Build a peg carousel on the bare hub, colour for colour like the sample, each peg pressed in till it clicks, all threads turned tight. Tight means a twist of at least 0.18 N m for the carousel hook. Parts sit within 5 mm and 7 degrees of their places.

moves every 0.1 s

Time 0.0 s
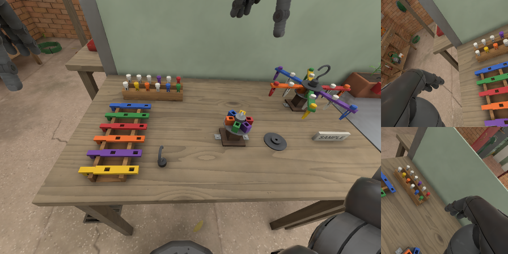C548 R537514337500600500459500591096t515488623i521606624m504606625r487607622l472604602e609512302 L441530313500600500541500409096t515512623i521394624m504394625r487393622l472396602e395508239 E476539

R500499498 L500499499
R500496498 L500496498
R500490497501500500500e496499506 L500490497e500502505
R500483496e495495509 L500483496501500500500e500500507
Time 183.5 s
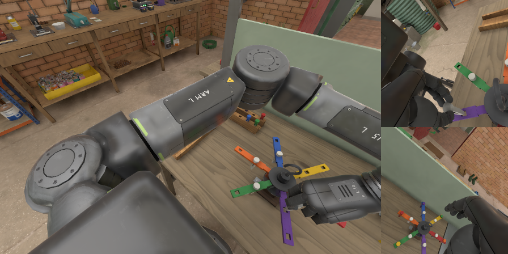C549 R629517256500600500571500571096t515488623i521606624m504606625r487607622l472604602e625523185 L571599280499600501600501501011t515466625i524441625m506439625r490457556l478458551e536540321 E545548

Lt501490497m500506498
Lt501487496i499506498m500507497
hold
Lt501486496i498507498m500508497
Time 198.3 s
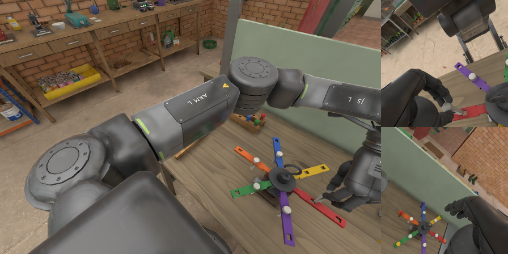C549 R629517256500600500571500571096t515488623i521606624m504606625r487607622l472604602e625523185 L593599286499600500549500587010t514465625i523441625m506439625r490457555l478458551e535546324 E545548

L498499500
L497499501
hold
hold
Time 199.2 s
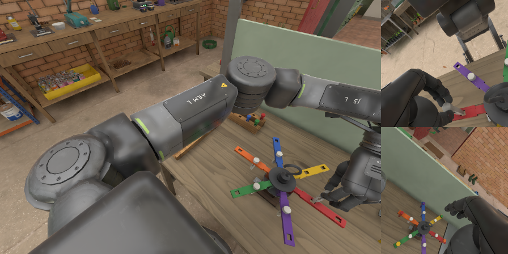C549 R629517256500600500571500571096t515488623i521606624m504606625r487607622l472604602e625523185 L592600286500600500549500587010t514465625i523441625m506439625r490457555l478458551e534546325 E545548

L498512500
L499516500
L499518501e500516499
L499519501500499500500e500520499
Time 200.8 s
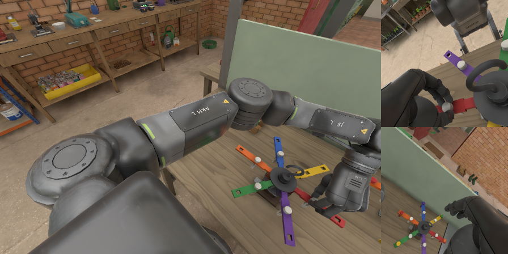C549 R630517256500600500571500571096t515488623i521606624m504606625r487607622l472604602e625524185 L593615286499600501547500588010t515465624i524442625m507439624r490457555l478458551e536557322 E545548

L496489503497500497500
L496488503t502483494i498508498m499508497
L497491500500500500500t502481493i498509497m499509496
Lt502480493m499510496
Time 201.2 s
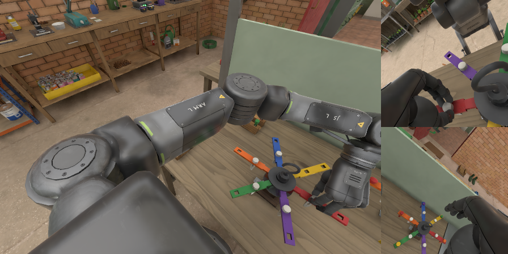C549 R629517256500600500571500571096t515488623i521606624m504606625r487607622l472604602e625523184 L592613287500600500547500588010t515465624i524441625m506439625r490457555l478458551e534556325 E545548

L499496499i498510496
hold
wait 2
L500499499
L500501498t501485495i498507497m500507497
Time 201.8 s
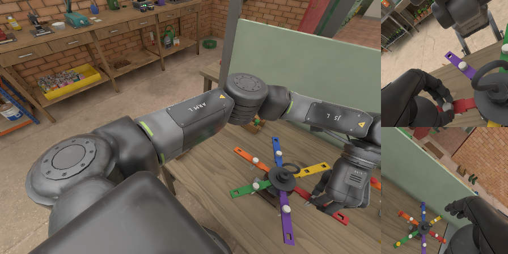C549 R629517256500600500571500571096t515488623i521606624m504606625r487607622l472604602e625523184 L592613287500600500547500588009t515465624i524441625m506440625r490457555l478458551e534556325 E545548

L500503498t500495498i499502499m500502499
L499503499t500501500i500499500m500499500
L499500499t500501500i500499500m500499500
L499497499t500501500i500498500m500498500
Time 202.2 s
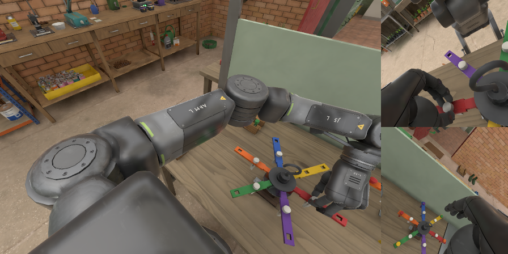C549 R629517256500600500571500571096t515488623i521606624m504606625r487607622l472604602e625523184 L593614286500600500547500588013t515467625i524440625m506438625r490457555l478458551e534556324 E545548

L498489500t500502500i500498500m500498500
L498479500t500506500i500495500m500494500r500501501l500501501
L498467501t500507500i500494500r500501502
L498459501m500497500r500502506l500501504
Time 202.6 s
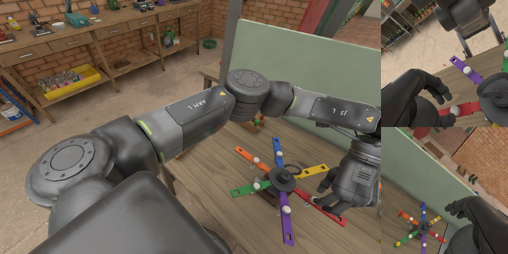C549 R629517256500600500571500571096t515488623i521606624m504606625r487607622l472604602e624523185 L593606286500600500547500588023t515472625i524435625m506433625r490458556l478459551e534552325 E545548

L497456504500498500500r500501504l500501503
L496459510500494500500r500502506l501501506
L491471527500485500500r500501505
L486484543500476500500l501501504
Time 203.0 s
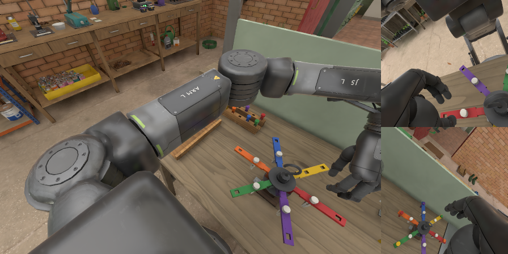C549 R629517256500600500571500571096t515488623i521606624m504606625r487607622l472604602e624523185 L591589292500600500537500593027t515475625i524433625m506432625r490460564l479461557e529544331 E545548

L483492552499472500500r500500502l500500502
L482494554499471500500l500500501
L483497553500471500500t500499500
L484500552500470500500
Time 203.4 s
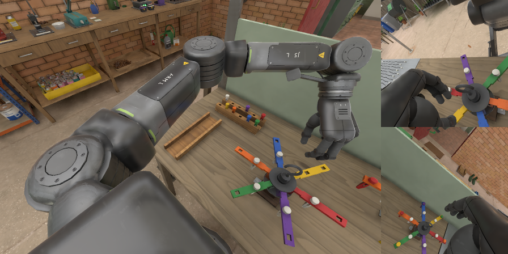C549 R629517256500600500571500571096t515488623i521606624m504606625r487607622l472604602e625523184 L584587314500600499495501600027t515475625i524433625m506432625r490460566l479461559e511542345 E545548

L484503552500471500500
L483505553500471500500
L483508553500471500500
L483510552500471500500
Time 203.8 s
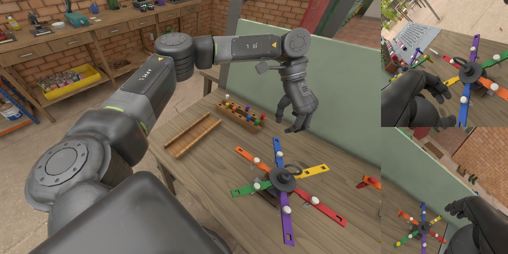C549 R630517256500600500571500571096t515488623i521606624m504606625r487607622l472604602e625524184 L578589337500600499452501588026t515474625i524433625m506432625r490460566l479461559e493544353 E545548

L483510552500471501500
L484510551501472500500
L484510552501471500500
L484510551500472500500
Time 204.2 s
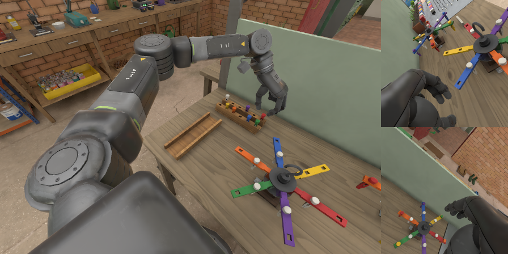C549 R630517256500600500571500571096t515488623i521606624m504606625r487607622l472604602e625524184 L571594360500600499419500559026t515474625i524433625m506432625r490460566l479461559e480545356 E545548

L484510551500472500500
L484511551501471500500
L484511550501472500500
L484512551501471500500
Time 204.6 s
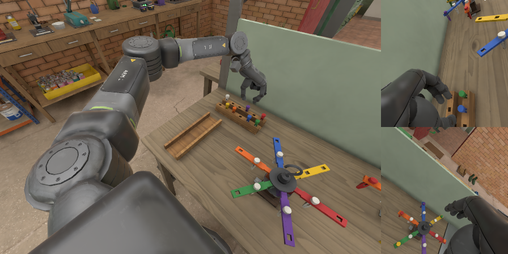C549 R630517256500600500571500571096t515488623i521606624m504606625r487607622l472604602e625524184 L564600382500600499402500520026t515474625i524433625m506432625r490460566l479461559e472546357 E545548

L484514550501472500500
L485515549501472500500e499501500
L485516549500472500500e505501500
L486515548500473500500
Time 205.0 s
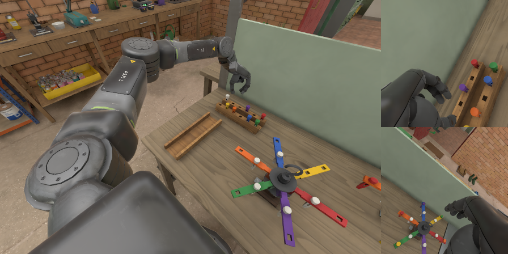C549 R630517256500600500571500571096t515488623i521606624m504606625r487607622l472604602e625523184 L558606404500600499402500478026t515474625i524433625m506432625r490460566l479461559e472547357 E545548

L487518544501476500500
L489520535501480500500
L494520521501487500500
L498518508
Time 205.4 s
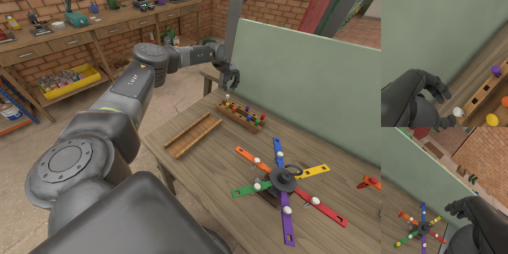C549 R630517256500600500571500571096t515488623i521606624m504606625r487607622l472604602e625523184 L553615420501600499413500450026t515474625i524433625m506432625r490460566l479461559e477551356 E545548

L499511501501499500500
hold
L500499499
hold
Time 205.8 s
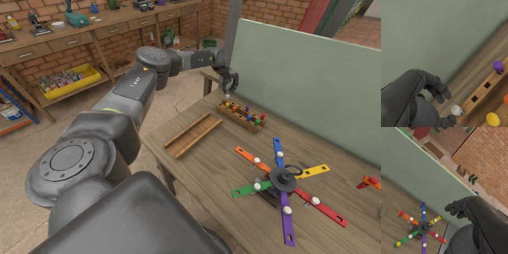C549 R630517256500600500571500571096t515488623i521606624m504606625r487607622l472604602e625523184 L553618421501600500414500449026t515474625i524433625m506432625r490460566l479461559e478553356 E545548

hold
hold
hold
L500498498
hold
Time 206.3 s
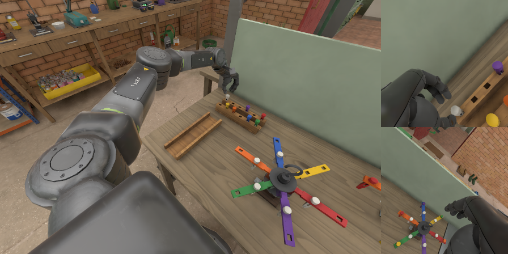C549 R630517256500600500571500571096t515488623i521606624m504606625r487607622l472604602e625523184 L553618420501600500414500449026t515474625i524433625m506432625r490460566l479461559e478553356 E545548

hold
hold
L500505499
L500511498
L499514498
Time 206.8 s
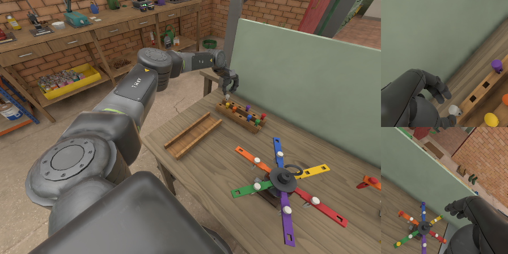C549 R630517256500600500571500571096t515488623i521606624m504606625r487607622l472604602e625523184 L553621420500600500414500449026t515474625i524433625m506432625r490460566l479461559e478554356 E545548

L499512499t500497500i499502501m501502501
L500508499t500494500i499504501m501504501
L500504499i500505500m500505500
Lt500495500i500507500m500506500
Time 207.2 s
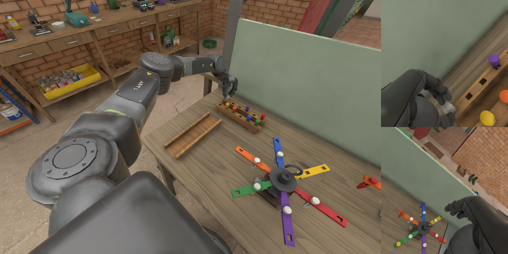C549 R630517256500600500571500571096t515488623i521606624m504606625r487607622l472604602e625523184 L553625420500600500414500449018t515469625i524436626m506436626r490460566l479461559e479557356 E545548

Lt500495500i500507500m500506500
Lt500495500i500507500m500506500
Lt500500499i500506499m500500499
Lt500493498i499503498m500503498
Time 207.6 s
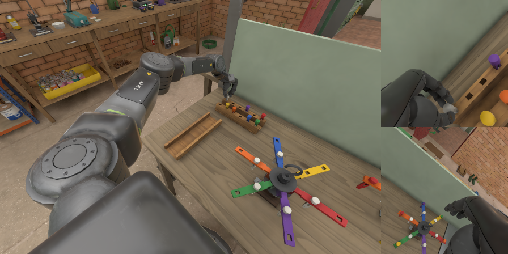C549 R630517256500600500571500571096t515488623i521606624m504606625r487607622l472604602e625523184 L554625420501600500414500449012t515468625i524443626m507440626r490460566l479461559e479557356 E545548

L499498499t501487496i499504498m500505497r500499498l500500498
L499489499r500500497l501500497
L499478499t501489497r500500497
L500466499r500500497l501499497
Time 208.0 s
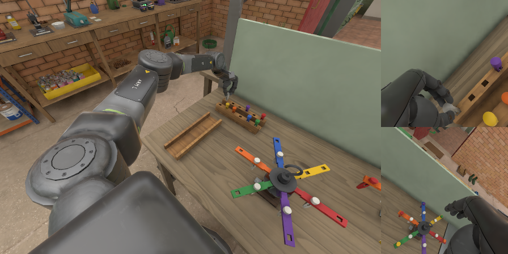C549 R630517256500600500571500571096t515488623i521606624m504606625r487607622l472604602e625523184 L553621420501600500414500449011t515467625i524442626m507440625r490460563l479461557e478554356 E545548

L501458496500501500500r500500497
L505460484500508501500
L511468470500515501500r500500497l500500498
L516477459500521500500
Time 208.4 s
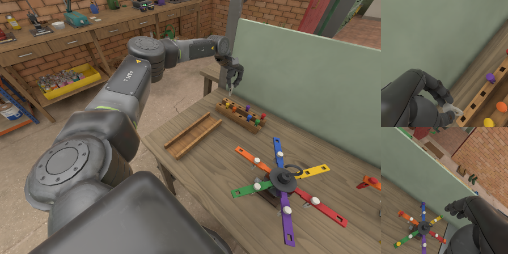C549 R630517256500600500571500571096t515488623i521606624m504606625r487607622l472604602e625523184 L556605414500600500409500459011t515467625i524442626m507440625r490460560l479460554e474546357 E545548

L518482452500526500500
L520486448499528500500t501488496i498506498m499506498r500499498l500499498
L520488448499527500500t502486496m499507498
L521490447499527500500m499507497
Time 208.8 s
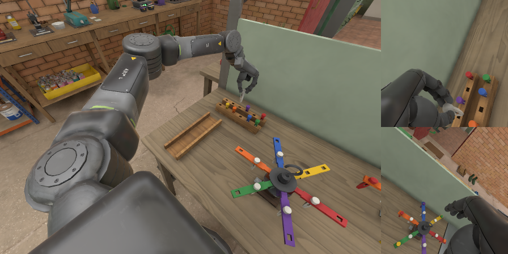C549 R630517256500600500571500571096t515488623i521606624m504606625r487607622l472604602e625523184 L564599393500600500400500498010t515466624i524442626m506440626r490459557l479459552e473544357 E545548

L521490447499528500500i499507498r499499499l500499499
L520491447500528500500m500507497
L520492447500528499500t501488497i499506498m500506498r499499499
L520493447499528500500t500490497i499505498m500505498r500498499
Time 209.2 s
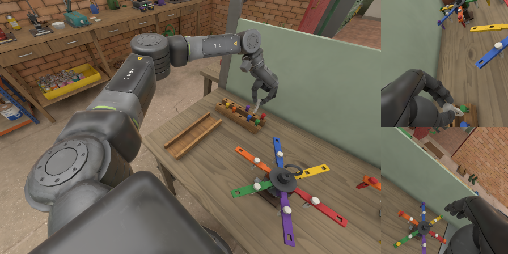C549 R630517256500600500571500571096t515488623i521606624m504606625r487607622l472604602e625523184 L574596370500600500408500539010t516466625i524443626m506440626r490458556l478458551e480545356 E545548

L520493448499528500500
L520492447499527500500e532497493
L520492447500527500500
L520493448500528500500
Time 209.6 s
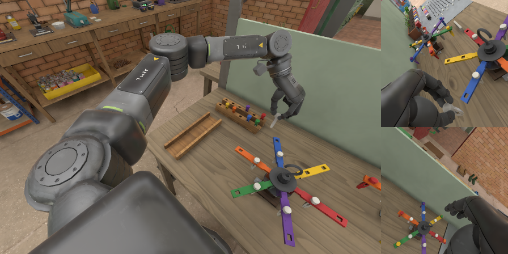C549 R630517256500600500571500571096t515488623i521606624m504606625r487607622l472604602e625523184 L583593347500600500432500573010t516467625i524443626m506440626r490457556l478458551e493544353 E545548

L520494448499528500500
L520496448499527500500
L520497447500527500500
L519498449500527500500
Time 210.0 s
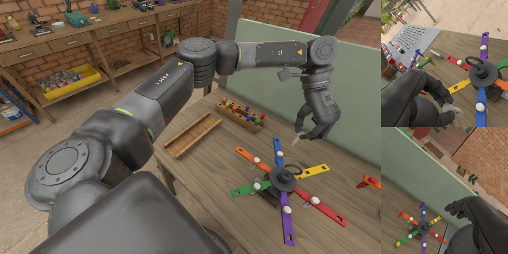C549 R630517256500600500571500571096t515488623i521606624m504606625r487607622l472604602e625523184 L592591325499600500467500594010t516467625i524443626m506440626r490457556l478458551e511544345 E545548

L517500452500525500500
L513506463500519500500
L508511477500513499500
L503515489500507499500t500488496
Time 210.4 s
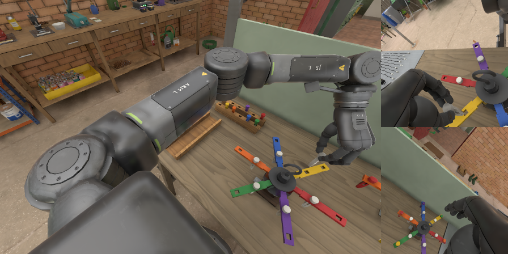C549 R629517256500600500571500571096t515488623i521606624m504606625r487607622l472604602e624523185 L598594309500600500497500600010t516466625i524443626m506440626r490457556l478458551e524546335 E545548

L500516496
L499509500500500500500
Lm500506497
L498499499
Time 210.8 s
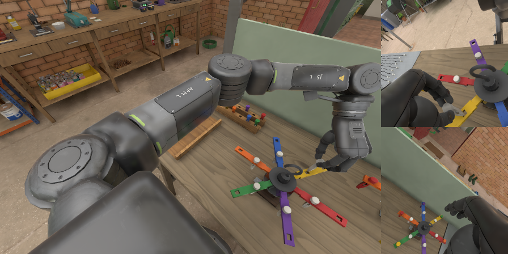C549 R629517256500600500571500571096t515488623i521606624m504606625r487607622l472604602e625523184 L599598308500600500499500600010t515466624i524442626m506439626r490457556l478458551e526549334 E545548

hold
hold
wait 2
L498499501
L498499502
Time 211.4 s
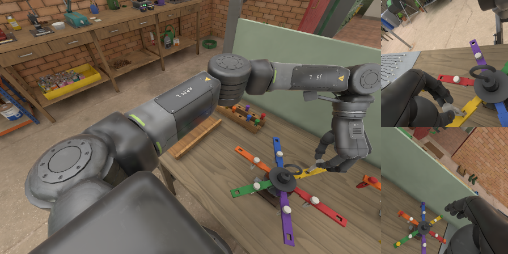C549 R629517256500600500571500571096t515488623i521606624m504606625r487607622l472604602e625523184 L598599308500600500499500600010t515466624i524442626m507439625r490457556l478458551e526549334 E545548

hold
L498499500
hold
hold
Lt502485495i498508497m499508497
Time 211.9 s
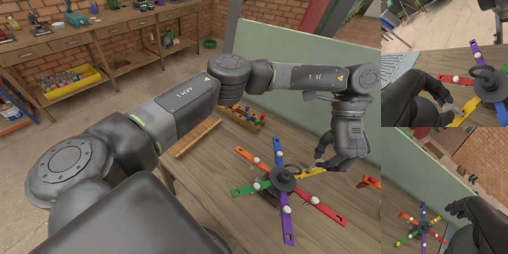C549 R629517256500600500571500571096t515488623i521606624m504606625r487607622l472604602e625523184 L598599308500600500499500600010t515466624i524442626m507439625r490457556l478458551e525549334 E545548

Lt502484495m499509497
Lt502483494
Lt501485495m500508497
hold
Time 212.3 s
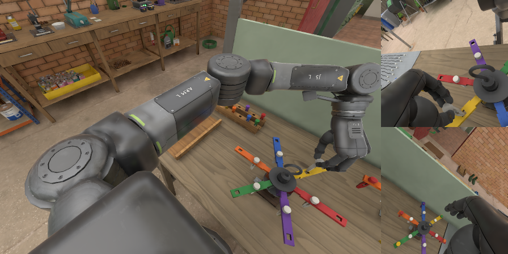C549 R629517256500600500571500571096t515488623i521606624m504606625r487607622l472604602e625523184 L598599308500600500499500600010t516466624i524443625m506440626r490457556l478458551e525549334 E545548

hold
L498499500499504499500
L497500500498508499500
L498503499498506499500
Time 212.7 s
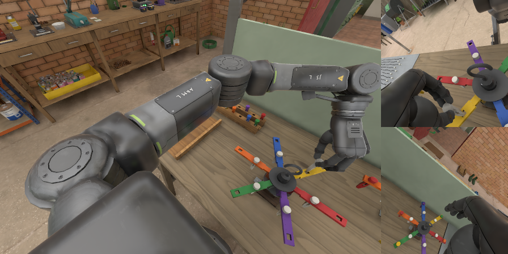C549 R629517256500600500571500571096t515488623i521606624m504606625r487607622l472604602e625523184 L598599308500600499504501600010t516466624i524443625m506440626r490457556l478458551e526549333 E545548

L499507499
L498512500
L498516500
L498518500
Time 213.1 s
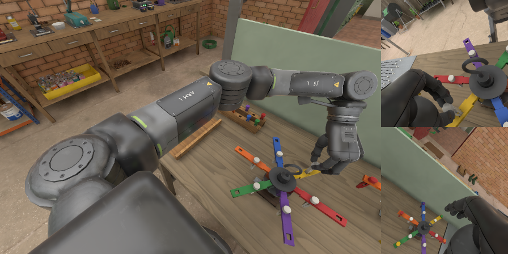C549 R629517256500600500571500571096t515488623i521606624m504606625r487607622l472604602e625523184 L598604308501600498506502600010t516466624i524443625m506440626r490457556l478458551e527552333 E545548

L498518500500499500500
L498519501
L499518501500499500500
L500516501500499501500
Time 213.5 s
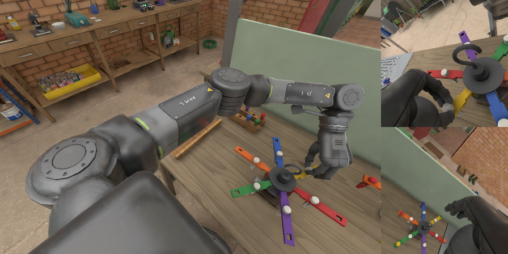C549 R629517256500600500571500571096t515488623i521606624m504606625r487607622l472604602e625523184 L598613308500600498505502600010t516466624i524443625m506440626r490457556l478458551e527557332 E545548

L500514501500499503500
L500511500499500503500
L500512500499500503500t501483494m500508496
L500512501t502481493i498508497m499509496
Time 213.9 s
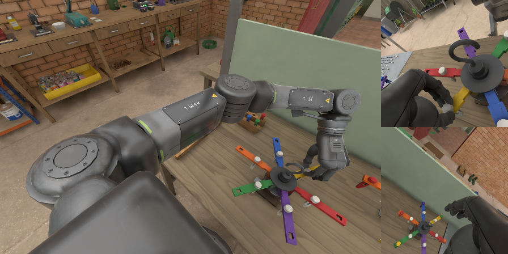C549 R630517256500600500571500571096t515488623i521606624m504606625r487607622l472604602e625523185 L599615308496600496504504600010t515467624i524444625m506441625r490457556l478458551e531559329 E545548

L499512501t502478492i498509497
hold
L499510501
L497503501502501497500
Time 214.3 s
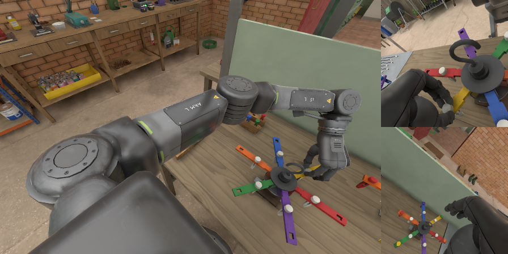C549 R630517256500600500571500571096t515488623i521606624m504606625r487607622l472604602e625523185 L599615308496600496504504600009t515467624i523444625m505441625r490457556l478458551e531559329 E545548

L496495500503500495500
L495490500502500496500
L495488500
Lt501480493i498511496m500510495
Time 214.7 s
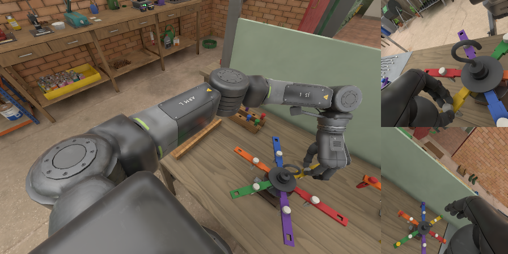C549 R629517256500600500571500571096t515488623i521606624m504606625r487607622l472604602e625523184 L597612308500600498505502600009t516466624i524443626m505440625r490457556l478458551e526557333 E545548

L499494499
hold
hold
L501499500
L501501500t501485495i498508497m500508497
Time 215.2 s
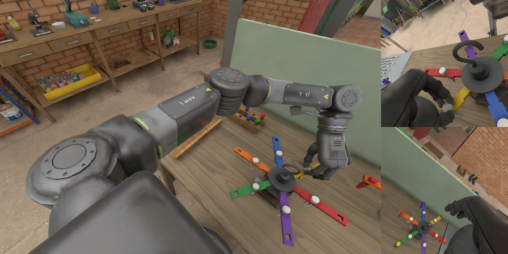C549 R629517256500600500571500571096t515488623i521606624m504606625r487607622l472604602e625523184 L597613308500600498505502600009t516466624i524443626m506441625r490457556l478458551e526557333 E545548

L501502500t500495499i499503499m500503499
L500502500t500501500i500499500m500499500
Lt500501500i500499500
L499496501t500501500i500498500m500498500
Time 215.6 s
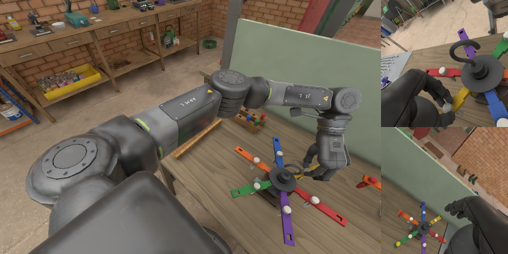C549 R630517256500600500571500571096t515488623i521606624m504606625r487607622l472604602e624523184 L598614308500600498505502600013t516468625i524442626m506439626r490457556l478458551e527557333 E545548

L498487501t500502500i500498500m500498500
L497480504500497500500t500505500i500493500m500495500r500501501l500501501
L493479519500488500500t500506500i500491500m500494500r500501502
L489482535500479500500i500493500r500502506l501502505
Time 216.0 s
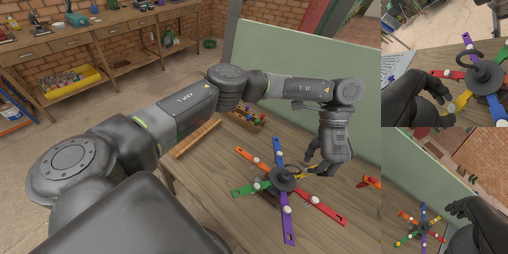C549 R629517256500600500571500571096t515488623i521606624m504606625r487607622l472604602e624523185 L597607312501600499497501600023t516472625i524435626m506434626r490458557l478459551e523554336 E545548

L486488548500472500500r500501504l500501503
L485495554499468501500m501500500r500501506l501501506
L485499554499468501500t499500500r500501505
L485501554500468501500i500501500l501501504
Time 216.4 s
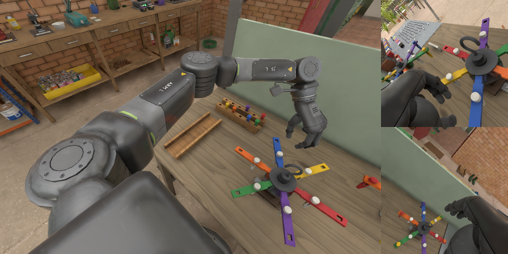C549 R629517256500600500571500571096t515488623i521606624m504606625r487607622l472604602e625523184 L592604333500600498453502588027t515474625i524432626m506432626r490459564l479461558e508552347 E545548

L485502553501467500500
L485502554501467500500r500500501
L485503555500468500500
L485504555500467500500
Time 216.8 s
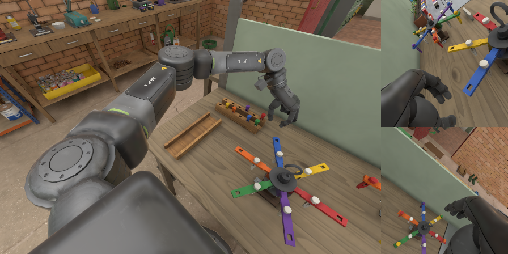C549 R630517256500600500571500571096t515488623i521606624m504606625r487607622l472604602e625523184 L586606357500600498417501556027t515474625i524433626m507432626r490460566l479461560e493551353 E545548

L485504554501467500500e478491506
L485504554501468501500e485493504
L486505554501468500500e490496503
L486509552501468500500
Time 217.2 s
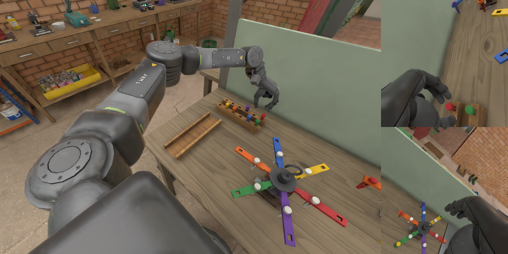C549 R630517256500600500571500571096t515488623i521606624m504606625r487607622l472604602e625523184 L580609381500600499401500510027t515474625i524433626m507432626r490460566l479461560e486549355 E545548

L487511548501471500500
L489514539501476500500
L493518525501484500500
L497518510500493500500
